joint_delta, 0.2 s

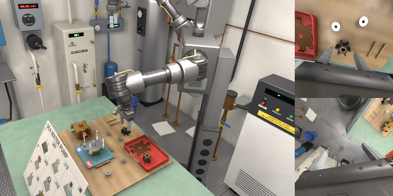R joints 141 7 -141 64 -85 62 125, 573 -241 543, 0 0 -100, 0 100 0, 110. L joints 84 31 -114 118 -68 -16 37, 407 213 69, -1 0 -100, 67 -74 0, 66. Torso joints 885. Base. Camera 236 1295 909, 4 -86 -51, -99 -9 7

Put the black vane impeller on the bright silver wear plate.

L498501500499502498497500 B500500500
